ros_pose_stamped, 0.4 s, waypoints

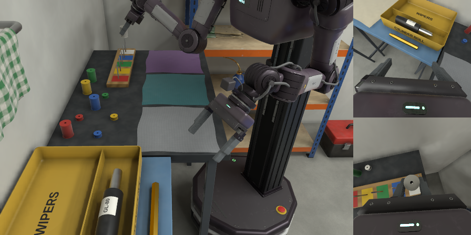R 356 -620 926, 48 -31 -82, -55 -84 0, 35. L 442 261 934, 71 0 -71, 0 -100 0, 110. Base. Camera 773 734 1422, -38 -72 -58, -89 46 1
right_pose: {position: {x: 0.3560, y: -0.6198, z: 0.9259}, orientation: {x: 0.914, y: -0.272, z: 0.289, w: 0.085}}
right_gripper: {position: 0.0346}
left_pose: {position: {x: 0.4415, y: 0.2610, z: 0.9338}, orientation: {x: 0.924, y: -0.001, z: 0.383, w: 0.001}}
left_gripper: {position: 0.1100}
base: {forward: 0.0000, left: 0.0000, turn_left: 0.000}

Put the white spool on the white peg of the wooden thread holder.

right_pose: {position: {x: 0.3563, y: -0.6200, z: 0.9171}, orientation: {x: 0.914, y: -0.272, z: 0.289, w: 0.085}}
right_gripper: {position: 0.0317}
left_pose: {position: {x: 0.4416, y: 0.2608, z: 0.9339}, orientation: {x: 0.924, y: 0.000, z: 0.383, w: 0.001}}
base: {forward: -0.0001, left: 0.0002, turn_left: 0.000}
